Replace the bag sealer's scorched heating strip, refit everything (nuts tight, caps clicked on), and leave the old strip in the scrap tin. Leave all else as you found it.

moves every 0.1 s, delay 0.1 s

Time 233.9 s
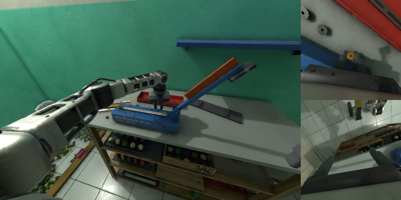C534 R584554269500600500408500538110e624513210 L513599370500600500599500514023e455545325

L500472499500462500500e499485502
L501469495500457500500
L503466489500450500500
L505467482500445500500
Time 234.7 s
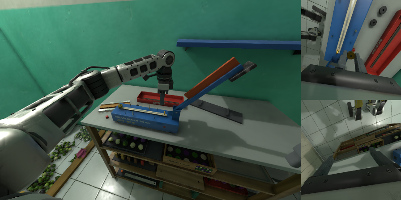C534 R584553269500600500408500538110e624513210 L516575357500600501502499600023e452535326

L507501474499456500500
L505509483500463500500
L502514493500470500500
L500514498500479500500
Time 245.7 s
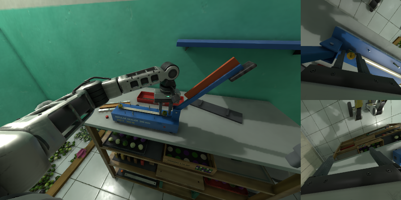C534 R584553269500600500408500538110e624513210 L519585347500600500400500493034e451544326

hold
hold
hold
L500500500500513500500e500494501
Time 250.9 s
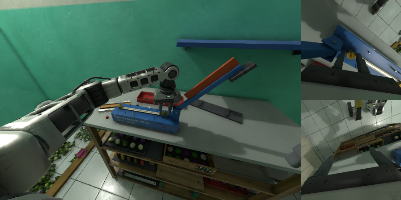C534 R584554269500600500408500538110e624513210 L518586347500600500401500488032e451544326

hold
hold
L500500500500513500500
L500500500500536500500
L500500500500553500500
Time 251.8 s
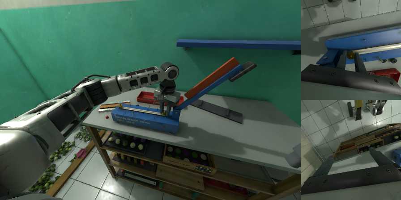C534 R584554269500600500408500538110e624513210 L518586347500600500428500569023e450542326

L500500500500559500500
L500500500500559500500
L500500500500559500500e501495501
L500500500500560500500
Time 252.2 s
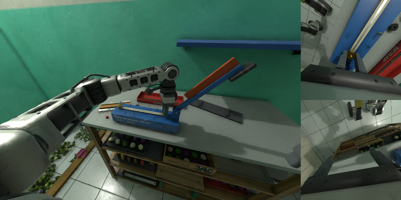C534 R584554269500600500408500538110e624513210 L518586347500600500506500600023e450541326

L500500500500560500500
L500500500500559500500
L500500500500559500500
L500500500500559500500e499496500
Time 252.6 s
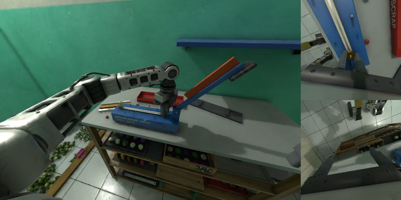C534 R584553269500600500408500538110e624513210 L518585347500600500581500559023e450540326

L500500500500559500500
L500500500500559500500
L500500500500559500500
L500500500500547500500
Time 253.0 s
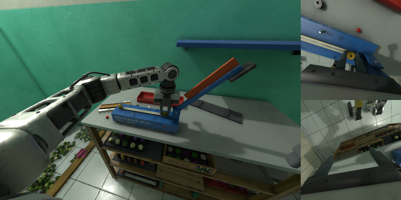C534 R584554269500600500408500538110e624513210 L518586347500600500597500477023e450539326

L500500500500524500500
hold
hold
L500500500500499500511
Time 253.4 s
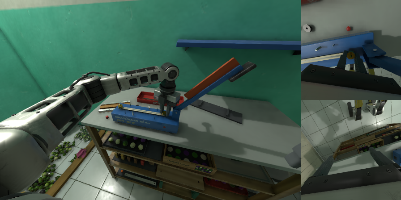C534 R584554269500600500408500538110e624513210 L518586347500600500579500438023e450539326

hold
hold
hold
L500500500500496500500e498496500
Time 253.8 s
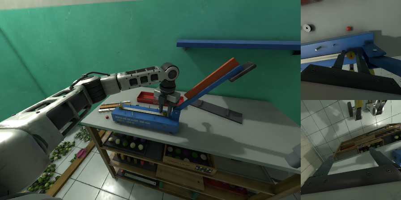C534 R584554269500600500408500538110e624513210 L518586347500600500579500439034e450539326

L500500500500476500500
L500499500500454500500
L500500500500443500500
L500500500500441500500
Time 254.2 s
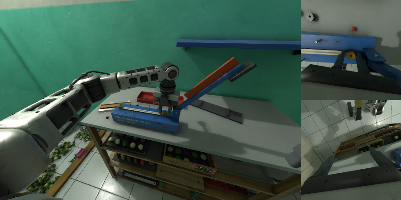C534 R584554269500600500408500538110e624513210 L518585347500600500595500469034e450539326

L500500500500441500500e500500500
L500500500500441501500
L500500500500441500500
L500501499500441500500
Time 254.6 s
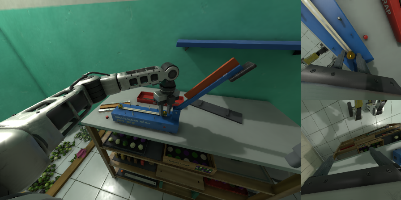C534 R584554269500600500408500538110e624513210 L518586347500600500585500553034e450540326

L500500500500441500500
L500500500500441500500e500501500
L500500500500441500500
L500499500500441500500
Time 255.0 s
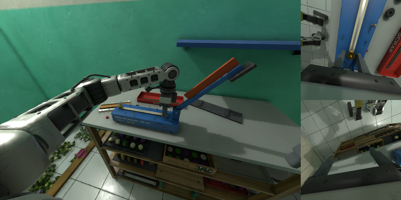C534 R584554269500600500408500538110e624513210 L518586347500600500514500599034e450541326

L500500500500441500500
L500500500500441500500e500501500
L500500500500441500500
L500500500500441500500
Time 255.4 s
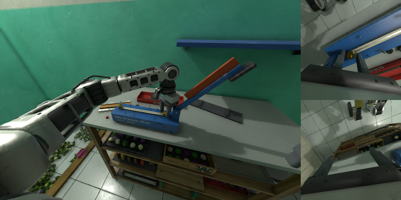C534 R584553269500600500408500538110e624513210 L518586347500600500434500575034e450542326

L500500500500441500500
L500500500500445499500e500502500
L500500500500465499500
L500500500500487500466
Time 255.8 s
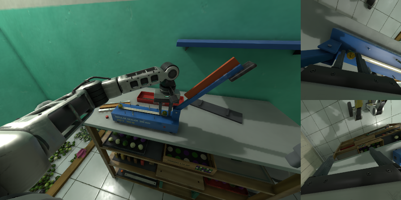C534 R584553269500600500408500538110e624513210 L518585347500600500400500500034e451544326

hold
L500500500500500500500
L500500500
L500500500500504500500
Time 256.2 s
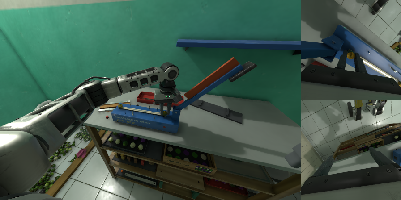C534 R584554269500600500408500538110e624513210 L518586347500600500401500488023e451544326

L500500500500524500500
L500500500500546500500
L500500500500557500500
L500500500500559500500
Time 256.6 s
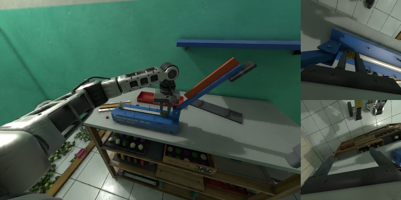C534 R584554269500600500408500538110e624513210 L518586347500600500402500522023e451543326

L500500500500559500500e500494501
L500500500500559500500
L500500500500559500500
L500500500500560500500
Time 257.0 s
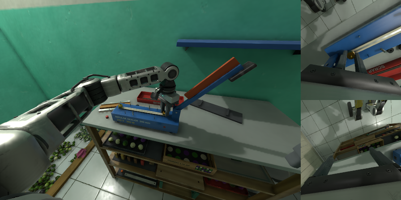C534 R584553269500600500408500538110e624513210 L518585347500600500454500589023e450541326

L500500500500560500500
L500500500500559500500e499496500
L500500500500559500500
L500500500500559500500
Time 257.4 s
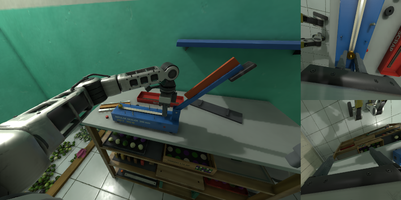C534 R584554269500600500408500538110e624513210 L518586347500600500538500592023e450541326

L500500500500559500500
L500500500500559500500e498495500
L500500500500559500500
L500500500500559500500
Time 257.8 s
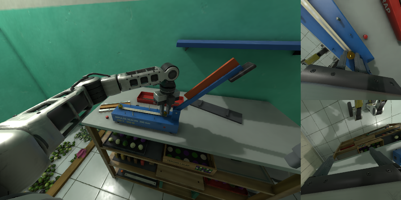C534 R584554269500600500408500538110e624513210 L518586347500600500595500530023e450540326

L500500500500560500500
L500500500500556500500
L500500500500535500500
L500500500500513500500
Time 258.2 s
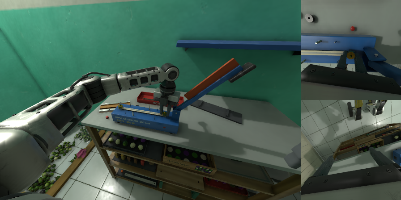C534 R584554269500600500408500538110e624513209 L518586347500600500585500448023e450540326

hold
hold
L500500500500500500511
hold
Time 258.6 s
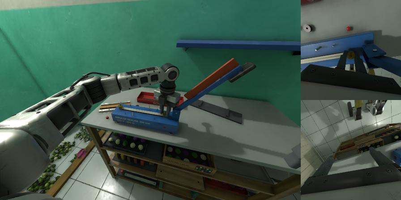C534 R584554269500600500408500538110e624513210 L518586347500600500579500438023e450540326

hold
hold
L500500500500496500500
L500500500500475500500e498497500
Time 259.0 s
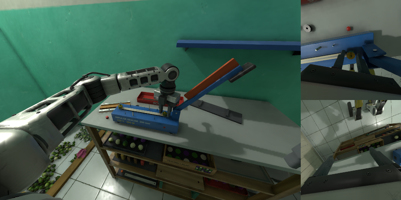C534 R584554269500600500408500538110e624513210 L518586347500600500579500439034e450540326

L500500500500454500500
L500500500500443500500
L500500500500441500500
L500500500500441500500
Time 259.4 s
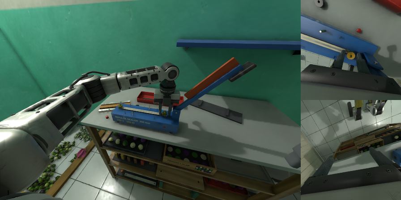C534 R584554269500600500408500538110e624513210 L518586347500600500600500501034e450539326

L500500500500441500500e500501500
L500500500500441500500
L500500500500441500500
L500500499500441500500
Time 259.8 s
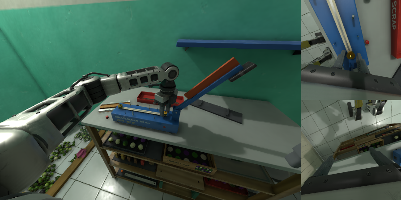C534 R584554269500600500408500538110e624513210 L518586347500600500564500577034e450540326

L500500499500441500500e500501500
L500500500500441500500
L500500501500440500500
L500501500499440500500
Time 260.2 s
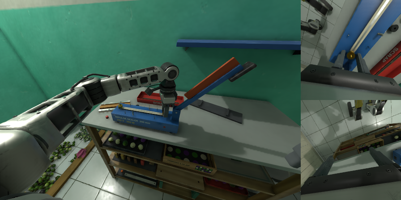C534 R584554269500600500408500538110e624513210 L518586347500600500482500598034e450541326

L500500500500441500500e500500500
L500500500500441500500
L500499500500441500500
L500500500500441500500
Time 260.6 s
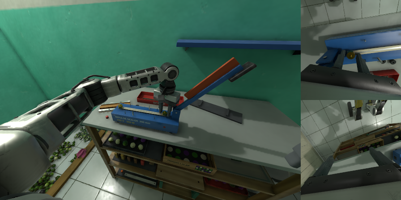C534 R584554269500600500408500538110e624513210 L518586347500600500413500549034e450542326

L500500500500445500500
L500501500500465500500
L500500500500487500466
hold
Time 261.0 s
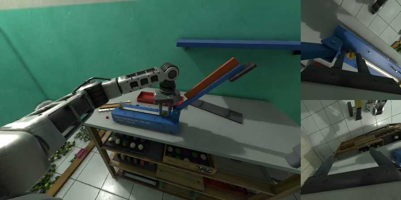C534 R584554269500600500408500538110e624513210 L518586347500600500401500488034e451544326

hold
hold
L500500500500504500500
L500500500500524500500
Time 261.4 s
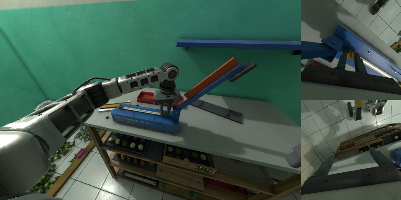C534 R584554269500600500408500538110e624513210 L518586347500600500401500488023e451544326

L500500500500546500500e499494501
L500500500500557500500
L500500500500559500500
L500500500500559500500
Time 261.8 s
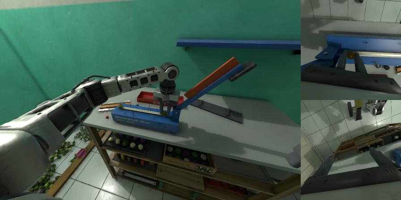C534 R584553269500600500408500538110e624513210 L518586347500600500414500552023e450542326

L500500500500559500500
L500500500500559500500e500493501
L500500500500560500500
L500500500500560500500
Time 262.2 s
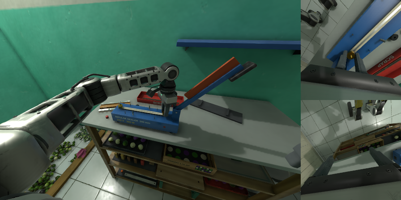C534 R584553269500600500408500538110e624513210 L518586347500600500485500599023e450541326

L500500500500559500500
L500500500500559500500
L500500500500559500500
L500500500500559500500e499496500
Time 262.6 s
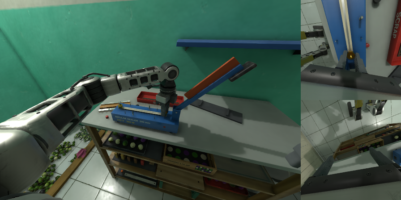C534 R584553269500600500408500538110e624513210 L518586347500600500566500575023e450540326

L500500500500559500500
L500500500500559500500
L500500500500559500500
L500500500500560500500
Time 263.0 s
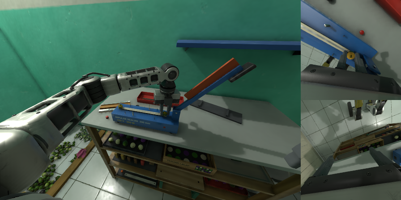C534 R584554269500600500408500538110e624513210 L518586347500600500600500498023e450540326

L500500500500556500500e498496500
L500500500500535500500
L500500500500513500500
hold
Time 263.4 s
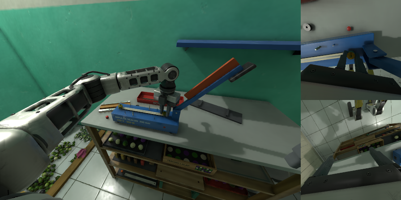C534 R584554269500600500408500538110e624513210 L518586347500600500579500439023e450539326

hold
L500500500500500500511
hold
hold
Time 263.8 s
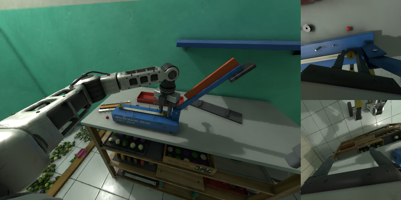C534 R584554269500600500408500538110e624513210 L518586347500600500579500438034e450539326

hold
L500500500500496500500
L500500500500475500500
L500500500500454500500
L500500500500443500500
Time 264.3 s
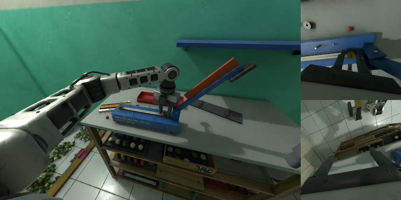C534 R584554269500600500408500538110e624513210 L518586347500600500587500451034e450539326

L500500500500441500500e499499500
L500500500500441500500
L500499500500441500500
L500500500500441500500
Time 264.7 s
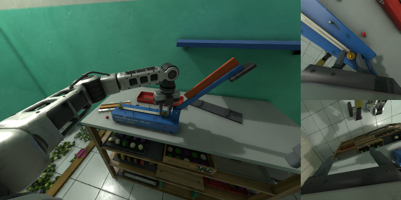C534 R584554269500600500408500538110e624513210 L518586347500600500594500533034e450539326

L500500500500441501500
L500500500500441500500e501502500
L500500500500441500500
L500500500500441500500
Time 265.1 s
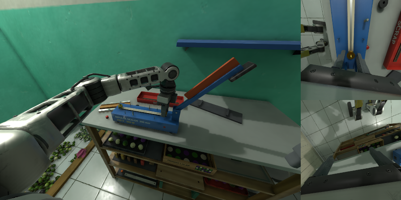C534 R584554269500600500408500538110e624513210 L518586347500600500536500593034e450541326

L500500500500441500500e500501500
L500500500500441500500
L500500500500440500500
L500500500500440500500
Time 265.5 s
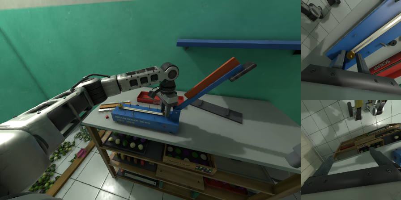C534 R584553269500600500408500538110e624513210 L518586347500600500452500588034e450541326

L500500500500441500500e501501500
L500500500500441499500
L500500500500445499500
L500501500500465500500
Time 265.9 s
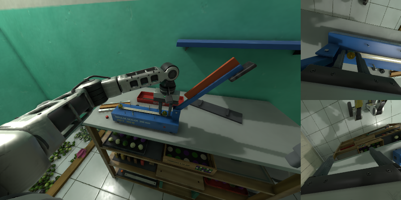C534 R584553269500600500408500538110e624513210 L518586347500600500402500519034e450543326

L501500500500487500466
hold
hold
L500500500
